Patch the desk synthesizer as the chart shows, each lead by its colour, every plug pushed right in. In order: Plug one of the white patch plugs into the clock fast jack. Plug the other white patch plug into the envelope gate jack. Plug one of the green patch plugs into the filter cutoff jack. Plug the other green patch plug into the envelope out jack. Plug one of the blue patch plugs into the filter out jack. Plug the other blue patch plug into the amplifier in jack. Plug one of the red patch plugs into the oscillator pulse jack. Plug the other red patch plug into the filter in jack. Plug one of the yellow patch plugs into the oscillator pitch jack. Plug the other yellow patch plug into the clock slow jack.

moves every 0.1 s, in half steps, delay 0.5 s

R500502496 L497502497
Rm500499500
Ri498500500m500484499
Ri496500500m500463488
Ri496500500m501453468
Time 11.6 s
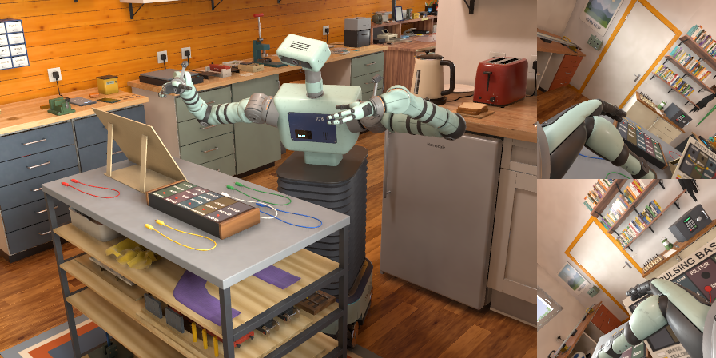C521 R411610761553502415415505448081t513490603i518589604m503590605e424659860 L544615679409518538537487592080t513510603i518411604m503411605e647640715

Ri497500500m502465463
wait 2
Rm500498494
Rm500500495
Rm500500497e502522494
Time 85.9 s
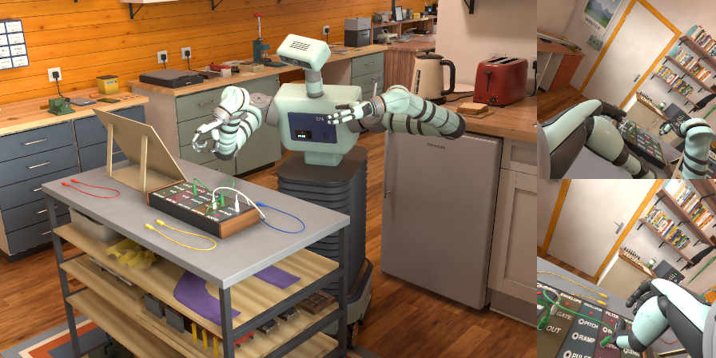C521 R442642676490597478411481459013t514522591i514557591m505537562e456662740 L544614679409517538536487592080t513510603i518411604m503411605e648640715

hold
hold
B500503500
B503512500
B506526500
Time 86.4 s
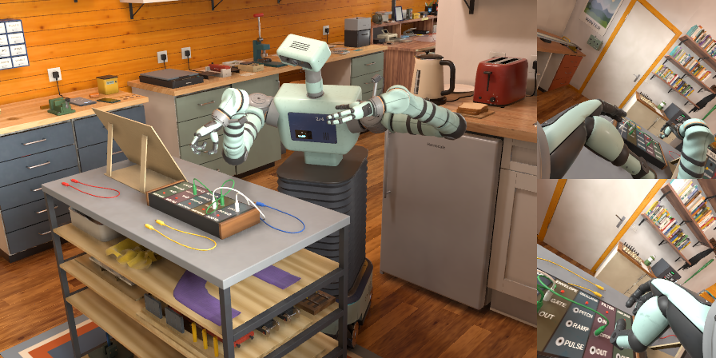C521 R441645678487598485411482459013t514522591i514557591m505537562e461665739 L544614679409517538536487592080t513510603i518411604m503411605e648640715

B508539500
B511549500
B512555500
B512556500
B512553500
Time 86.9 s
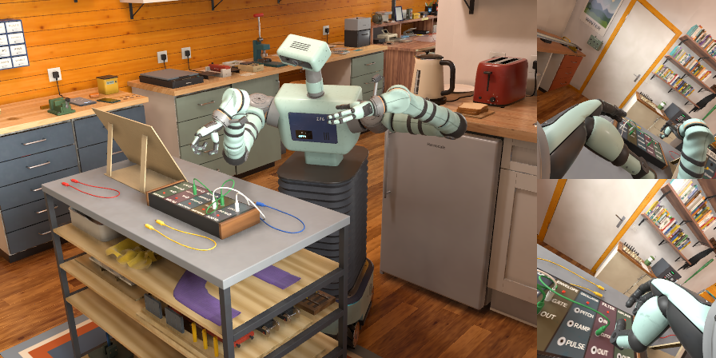C521 R442645678488598484411482459013t514522591i514557591m505537562e462665737 L545614679409518538536487592080t513510603i518411604m503411605e649640714

B511547500
B508537500
B505523500
B502509500
hold
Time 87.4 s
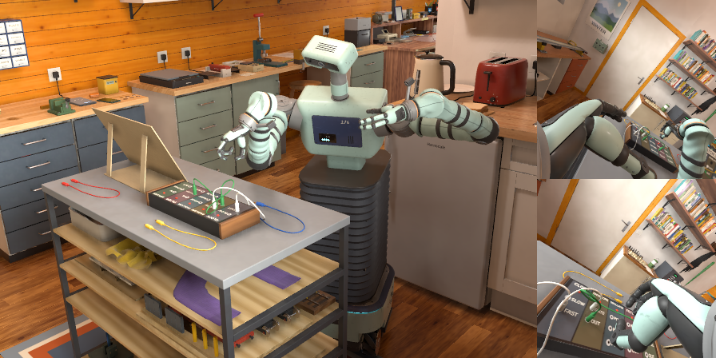C521 R466645662487598485411482459013t514522591i514557591m505537562e485665723 L569615662409517538536487592080t513510603i518411604m503411605e672640699

hold
hold
hold
hold
hold
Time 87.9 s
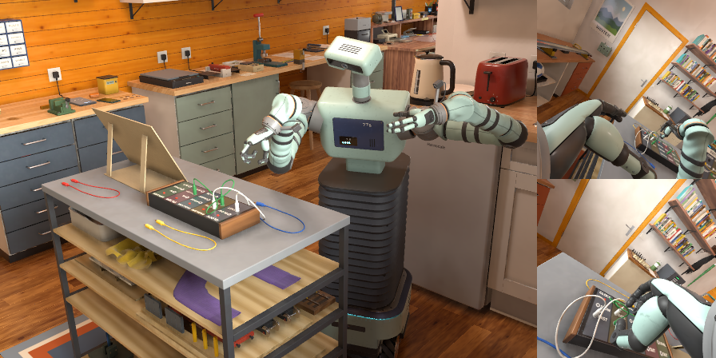C521 R481645652487598485411482459013t514522591i514557591m505537562e499665713 L584615653409517538536487592080t513510603i518411604m503411605e686639690

hold
hold
hold
R490516513515498506500
R485530533530498512500
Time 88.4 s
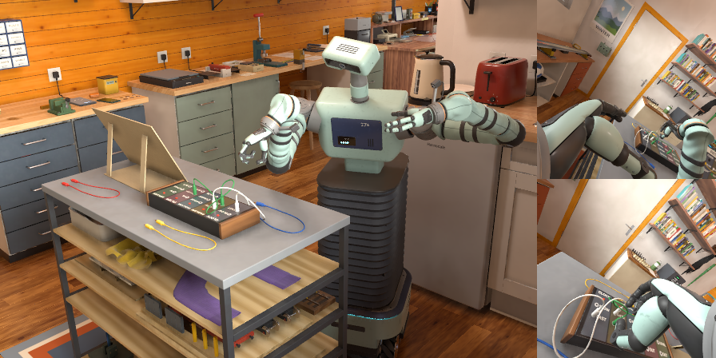C521 R480645652487598485411482459013t514522591i514557591m505537562e499665713 L583615653409517538536487592080t513510603i518411604m503411605e686640690

R483538536535500514500 L494502498
R484542535538500513500
R484546535540502514500
R485550533540504514500
R486554531539504511500
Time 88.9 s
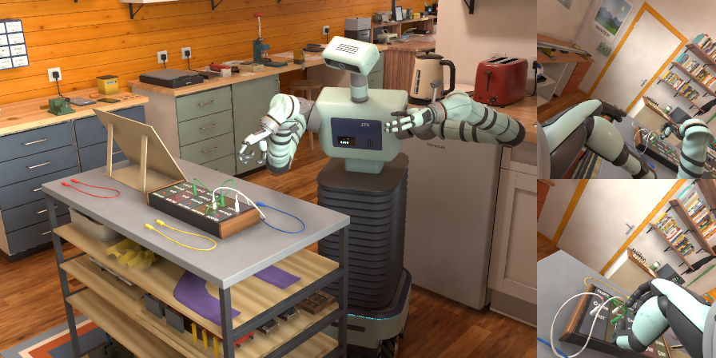C521 R479646654486598489411482458013t514522591i514557591m505537562e500666713 L583614653409517538536487592080t513510603i518411604m503411605e686640690

R488560530538506508500
R489566523538506508500
R492572516536506508500
R494572509530506505500e522530515
R495564502521506502500
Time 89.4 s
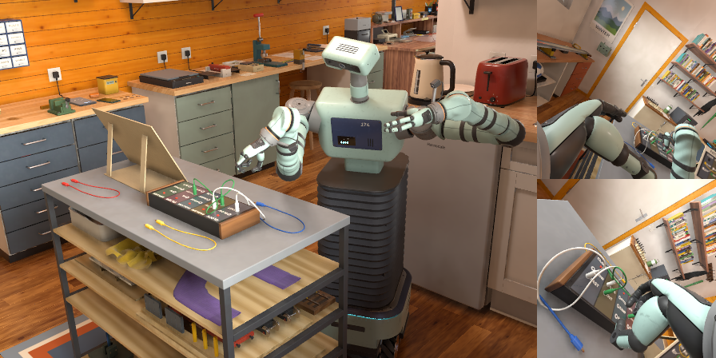C521 R475657666474594522413487453013t514522591i514557591m505537562e509673715 L582615653409517538536487592080t513510603i518411604m503411605e686640690

R496548499511504500500
R499532497
R499516497
hold
hold
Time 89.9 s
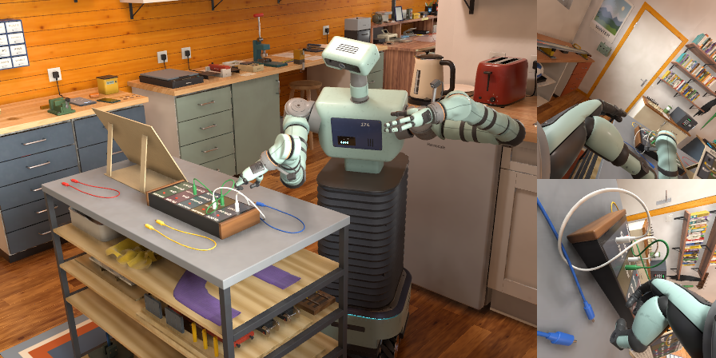C521 R473674673470579553411496455013t514522591i514557591m505537562e512682719 L582615653409517538536487592080t513510603i518411604m503411605e686640690

hold
hold
R491518501500498500500
R487532506
R490540504502498501500
R489544500503498499500
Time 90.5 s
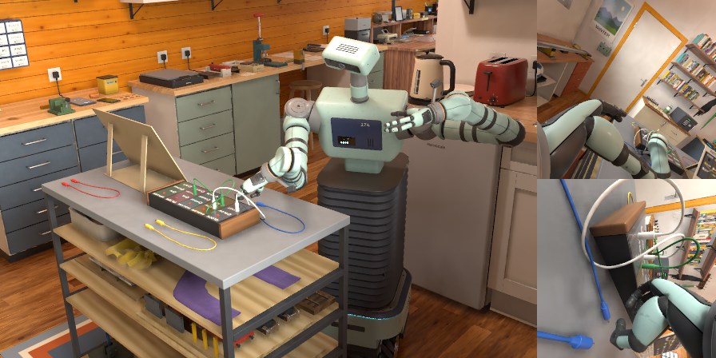C521 R473680673471577557410498456013t514522591i514557591m505537562e513684720 L583615653409517538536487592080t513510603i518411604m503411605e686640690

R493532497
R495522496
Ri500502501
hold
R493510495
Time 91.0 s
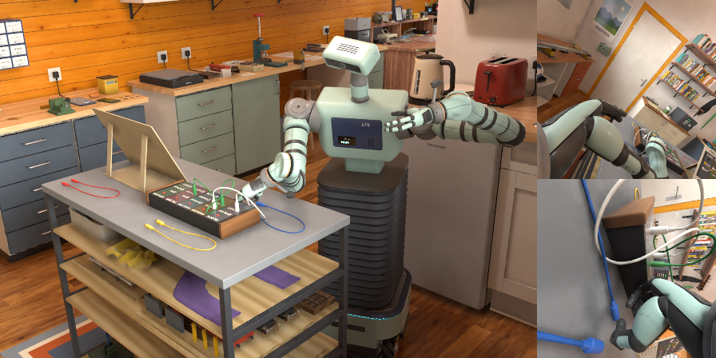C521 R472686675469576557411498455012t514522591i514556591m505537562e511687723 L583615654409517538536487592080t513510603i518411604m503411605e686640690

hold
hold
hold
R493510497i499502500 L491498494
R493512497e509500510 L493490497e511482515
Re507488516 L493480497e512472518
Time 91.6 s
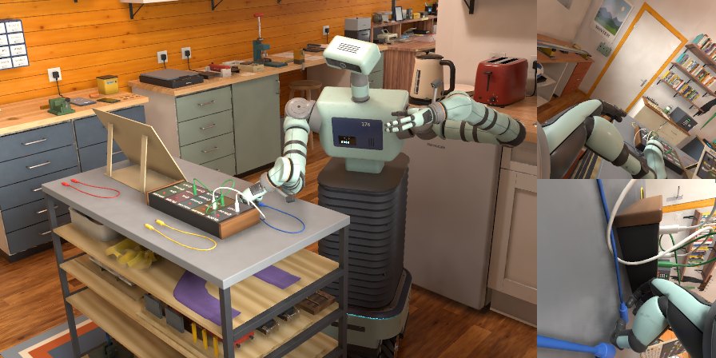C521 R472689675469577556411497455012t514522591i514556592m505537562e511689724 L583615654409517538536487592080t513510603i518411604m503411605e686640689

R493510495e505476519 L493472497498500499500e512464520
Rt501500500i500503500e502470522 L494470498e512460520
Re501464524 L497468497e510458519
Re501458524 L495464496e508456518
R495508496i499504500e501454524 L493466495e508454518
Rt501500501e500456522 L493468495e508456518
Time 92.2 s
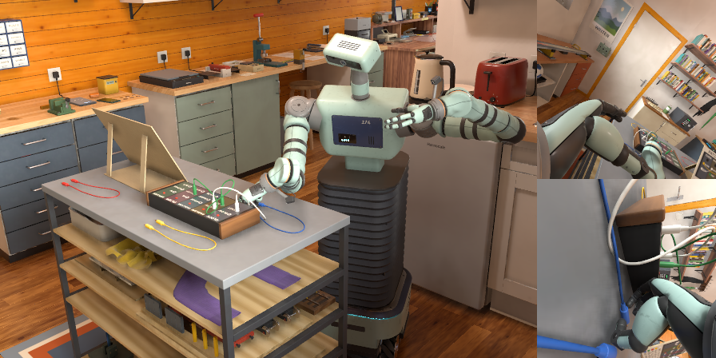C521 R471689675469576556411498454011t513522590i514555592m505537562e511688725 L583611654409517538537487592080t513510603i518411604m503411605e686637690

Re501458520 L494470493e508458518
Ri499504500e502464518 L494474493e509462516
R494506493e503472514 L494478493e509468516
Rt501499500e504482512 L494486493e509476514
R494506493 L495494491e510484513
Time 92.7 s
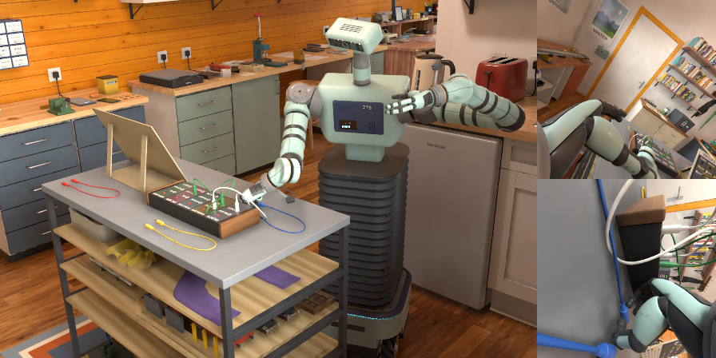C521 R472689675469576557411498455011t514522590i514556591m505537562e510675730 L583601655409518538537488592080t513510603i518411604m503411605e685627692

L495500491503500499500e514486514
Le516488515
Ri499504501 L495502496
hold
hold
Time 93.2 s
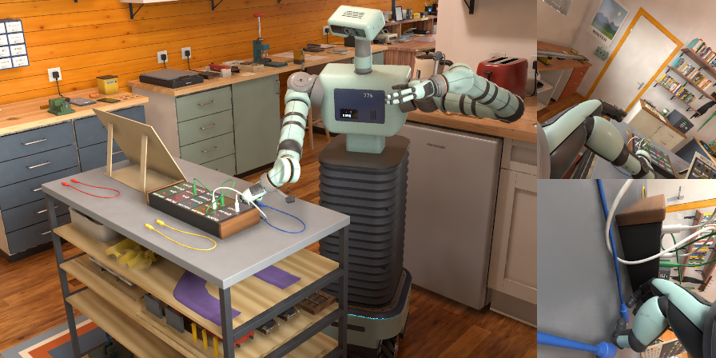C521 R472689675469576557411498455011t514523590i514556591m505537562e509664732 L583594654409518538537488592080t513510603i518411604m503411605e684620692

R495502491t500502501i500498500
R497500490t501504501i501495500
R497500490i501495500
Rt500503500i501495500
Ri501495500
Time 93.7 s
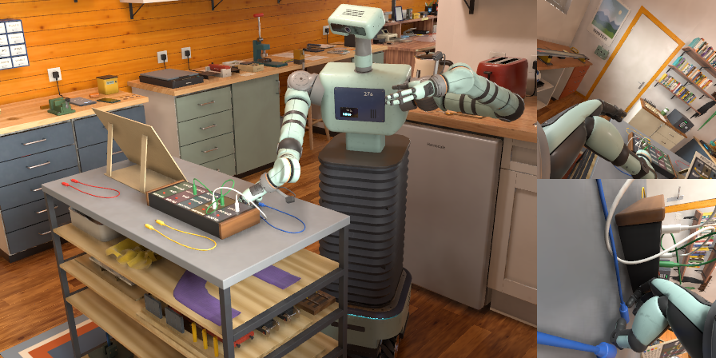C521 R472689675469576557411498454012t514522590i514557592m505537562e509662732 L583595654409518539537487592080t513510603i518411604m503411605e684619693

Rt499502500i500495500
Rt500502500i500495500
Rt500501498i500497498
R497498497t501507495i502492494m500500498
R496488500t502513492i503488491m501500497
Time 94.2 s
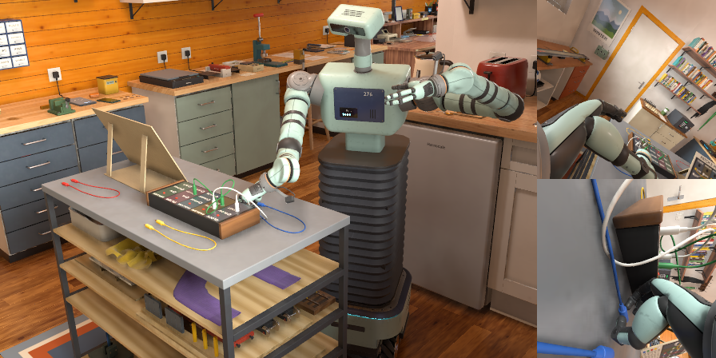C521 R471689674470576557411498455005t515526591i515551592m505537562e509662732 L582595653409518539537487592080t513510603i518411604m503411605e684619693

R496468500498500499500t502514493i503487491
R497448497493500497500t502515492i503486491m500500497
R497430497482504491500
R494420498474506485500m500500497
R494422498470506484500i503486491
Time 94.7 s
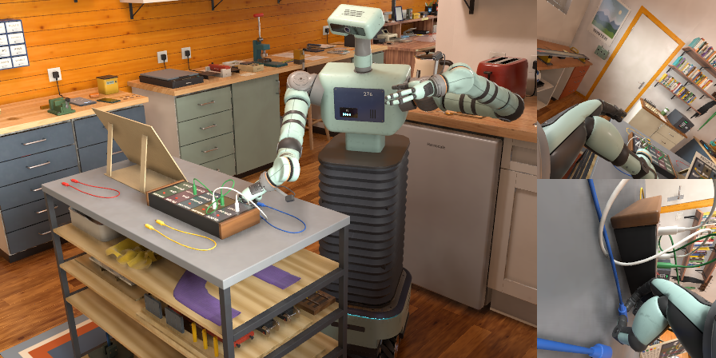C521 R471688674470576557411498455003t515527590i516547591m505537561e509662732 L582595653409518539537487592080t513510603i518411604m503411605e684619693

R494428498469508486500
R494434498469508486500m500500498
R494438498467506485500e513492490
R495440496467506487500e510490491
R492444499468508487500t501515492m500501498e513488490
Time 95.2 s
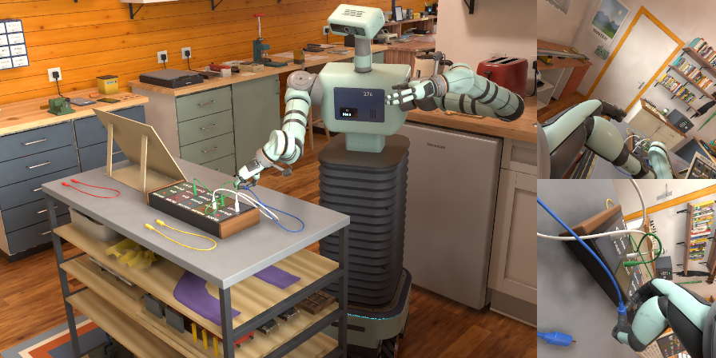C521 R471670674478587544410499457002t516527590i515547592m505537557e510661731 L583595653409518539537487592080t513510603i518411604m503411605e684619693

R479452505467508487500
R464462509467506487500
R452476513467506487500
R446490517466508489500
R443500518466508489500t501511494i502490494
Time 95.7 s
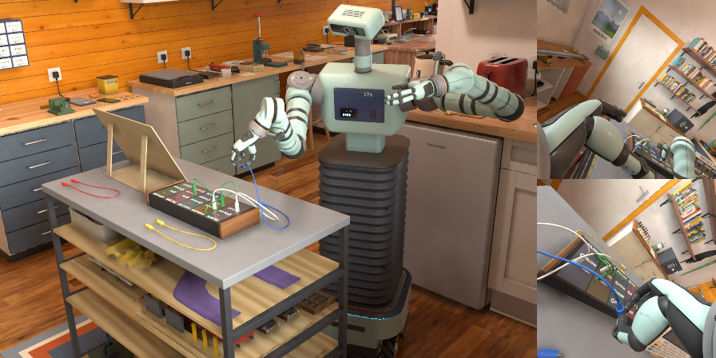C521 R471652673493599515407499464002t515527590i516547592m506537554e512657728 L582595653409518539537487592080t513510603i518411604m503411605e684619693

R445504519468506489500t499499502i499502503m500499510
R463504511479504494500t499502502i499501502
Rt500503502i500501502
Rt500504501
R497504497500500500500t500502499i500498499m499500500 L497502497
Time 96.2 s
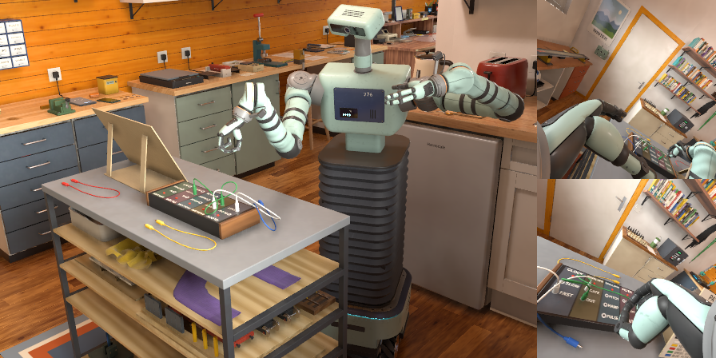C521 R461644677505598482404499471000t515533588i517541589m506538553e509657728 L582595653409518539537487592080t513510603i518411604m503411605e684619693

R496504499t500502498i500496498m500500498
Rm500500497
hold
Rm500500497
Rm500500498
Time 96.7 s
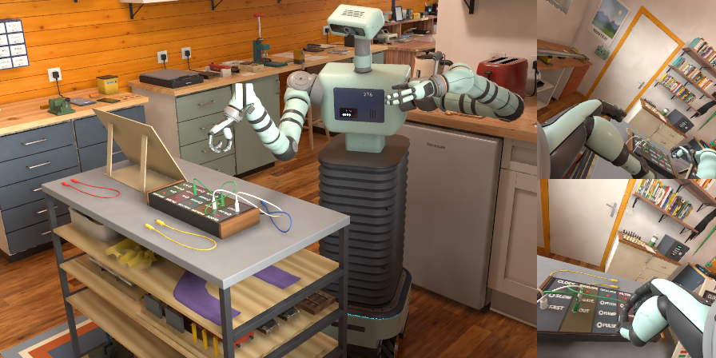C521 R455644679508595470404500473000t514534591i516543592m506537562e505660731 L583595653409518539537487592080t513510603i518411604m503411605e684619693

R503510497t501500500i500501500
R510520496t499490503i498514502m500500502
R520530493508498501500t498478502i497525502m500499503
R529538492518492503500t499478502i497526501m500499503
R529538492526488504500i498516499m500500503
R525534491530486505500t500492499
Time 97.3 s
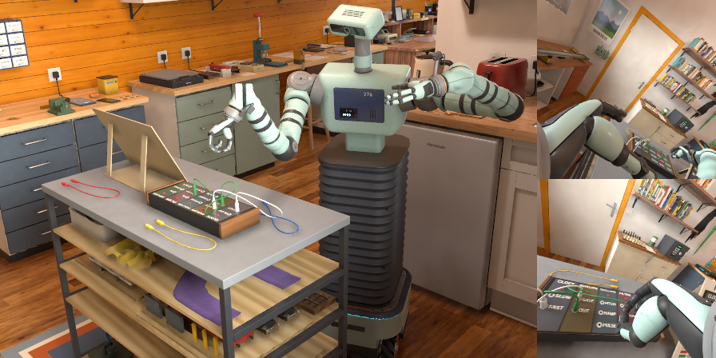C521 R455644679508595470404500473000t514533591i516542591m505537558e505660731 L582595654409518539537487592080t513510603i518411604m503411605e684619693

R523532492532486506500
R520530493534486507500
R520528493533486509500
R518528492531486508500
R518530492531484508500
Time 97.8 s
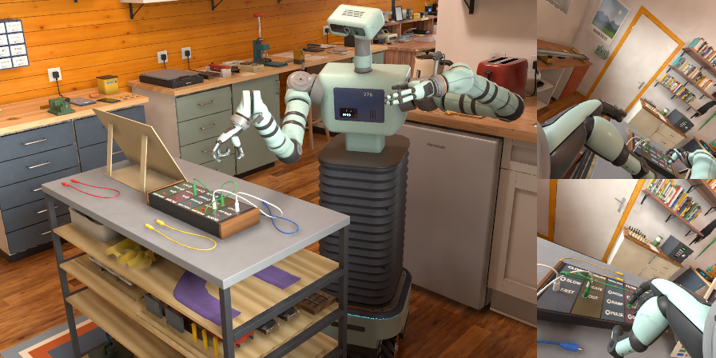C521 R461651678507598481405501468028t513511593i513569593m505536562e509663732 L582595654409518539537487592080t513510603i518411604m503411605e684619693

R518530492530484510500
R516530493530484512500
R516530491530484512500
R516534491530484512500e503510508
R514536491529484514500
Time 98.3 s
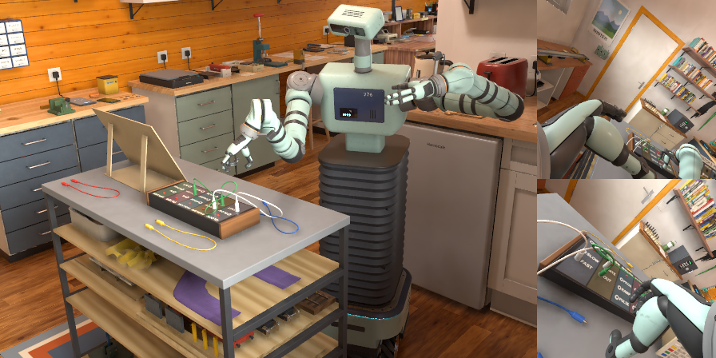C521 R468659678500599513410506457033t513508592i512570592m505536563e512662731 L582595654409518539537487592080t513510603i518411604m503411605e684619693

R510540491527482513500
R506546490527482513500
R500548489522486511500
R496544490
R494534493502498501500
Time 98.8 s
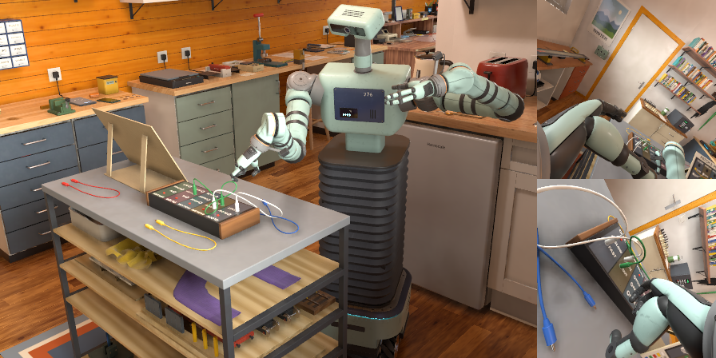C521 R473666677485590540416510446033t513508592i512570592m505536563e512662732 L582595654409518539537487592080t513510603i518411604m503411605e684619693

R496524494
R498514495
R497508497
hold
hold
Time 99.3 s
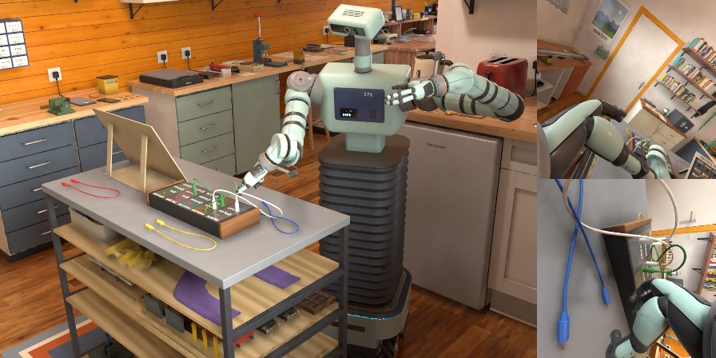C521 R474677676470578555423514438033t513508592i512570592m505536563e510664733 L582595653409518539537487592080t513510603i518411604m503411605e684619693

hold
R497516497
R495528496
R495536496
R495542496
R496530494i500501500
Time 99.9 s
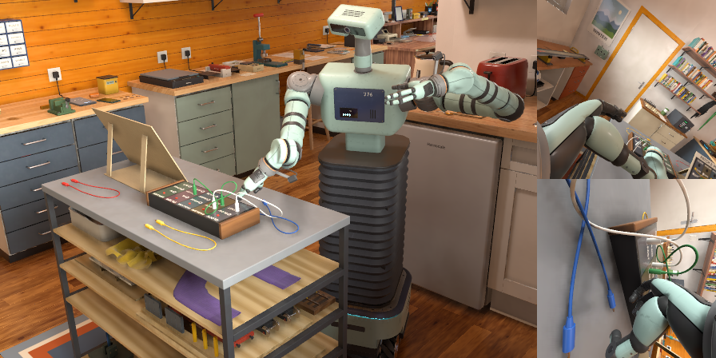C521 R474680675470578555423514438033t513508592i512570592m505536563e509665734 L582595654409518539537487592080t513510603i518411604m503411605e684619693

R498518495i500502500
R502512501i500503500
R509508506
R512504507i500501500
R512502507
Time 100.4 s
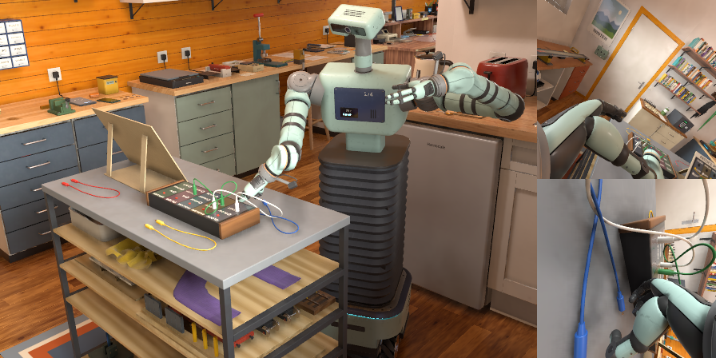C521 R473686676470578555423513438033t513508592i513569593m505536563e508666735 L583595654409518539537487592080t513510603i518411604m503411605e684619693

R507502505i500499500
hold
hold
hold
hold
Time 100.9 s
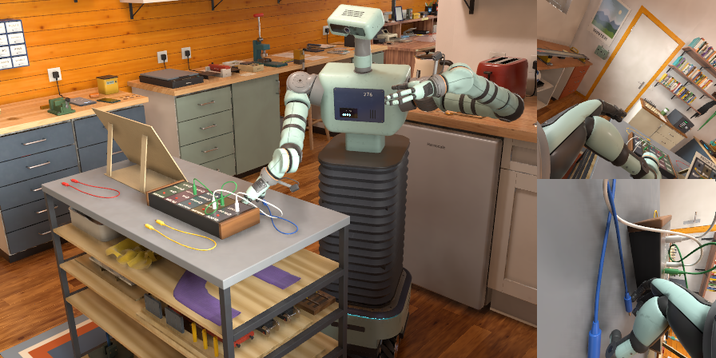C521 R475688677470578555423514438034t513508592i513571593m505536563e510668737 L582595653409518539537487592080t513510603i518411604m503411605e684619693

hold
R496506494499502504500t500504498i500496499
R493506491496504505500t501510498i501491499
R491506490496504505500t501512498i501489499
R490508492495504507500t501510499
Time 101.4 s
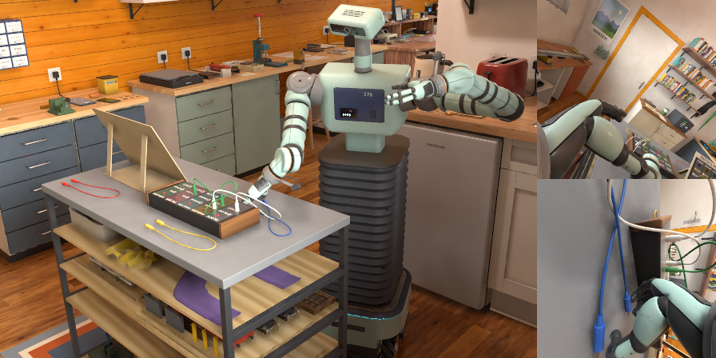C521 R476688678470578555423514438033t513508592i513571593m505536563e511669737 L582595653409518539537487592080t513510603i518411604m503411605e684619693

R490508492495504507500t500502499i501497498m500500499
R490508492495504507500t499495500i500498500e495506507
R491506490495506507500t500498500i500497500e493506506
R490506492495506507500t500501501e498506506
R490508492495504507500m500500501
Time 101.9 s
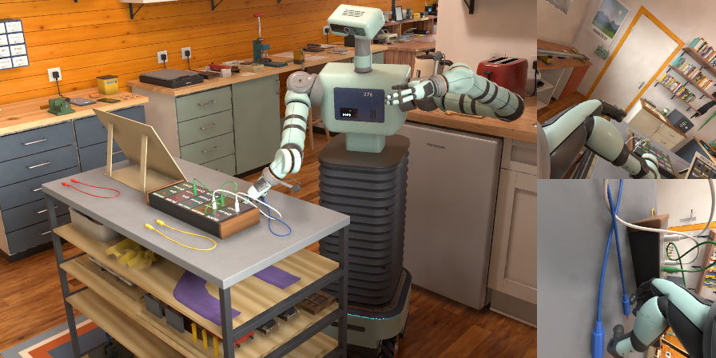C521 R476688677469578554421510440021t514516591i513563592m505536563e511669737 L582595654409518539537487592080t513510603i518411604m503411605e684619693

R491506490495504507500t501504500
R494506493t501505498i501495498m500500499
R495506496t502510497i502490496m500500497
Rt501512496i502489495
Rt500499501i499505502m500500501
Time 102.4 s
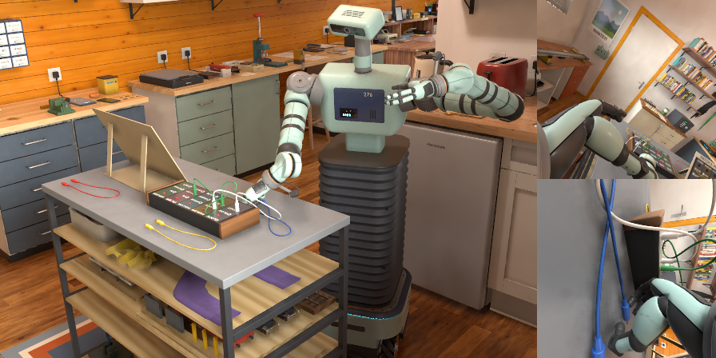C521 R474689676466578552417502444017t514518590i514557591m505536562e508668737 L582595654409518539537487592080t513510603i518411604m503411605e684619693

Rt499495502
Rt500494503i498509504
Rt500495502i499504502
hold
Rt501501501i500497500
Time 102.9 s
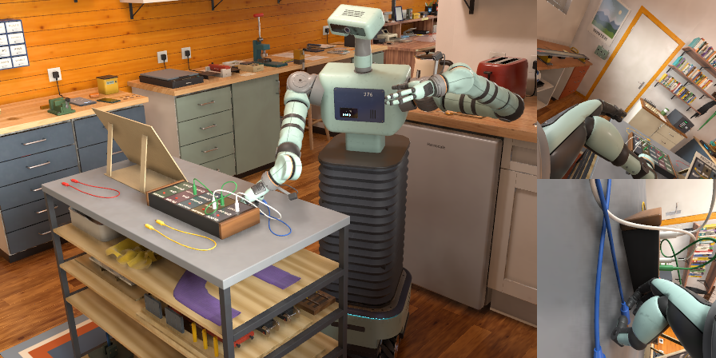C521 R472690675465579551416498445003t515527588i516549588m506536560e508667737 L582595653409518539537487592080t513510603i518411604m503411605e684619693

R497504497t501504500i501494500
R494502498
Rt501504500i501494500
Ri500494500
Ri500494500
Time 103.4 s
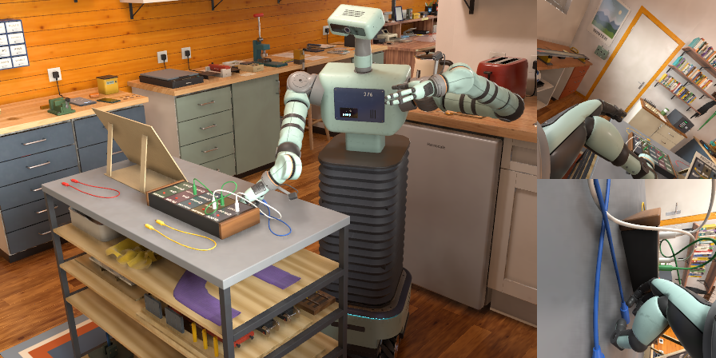C521 R473689675465579551416498445013t514522591i514558592m506536562e508667736 L582595654409518539537487592080t513510603i518411604m503411605e684619693

Rt500502500i501494500
Rt500501498i501497497
R500504496t501507495i502492494m500500498
R500498496t502513492i503488490m500500497
R500486496t502514493
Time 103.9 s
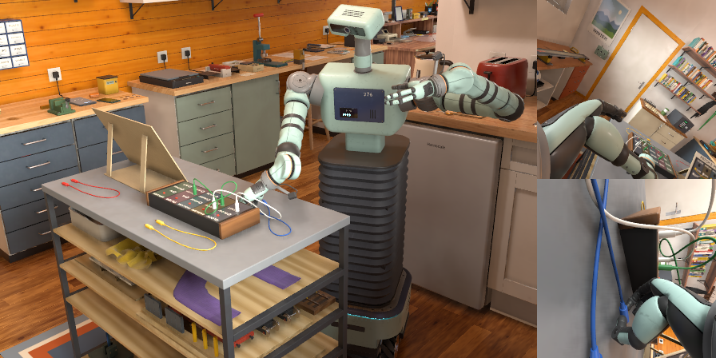C521 R472689675465579551416498445004t515527591i515549593m506536562e508667737 L582595654409518539537487592080t513510603i518411604m503411605e684619693

R500464496498500499500t501512495i502489494m500500497
R500444496495502496500t500507497i501493497
R499428497485506490500t500508497m500500497
R496420499474508483500t501510496i502491495
R494422500471508482500t501511495i502490494m500500497
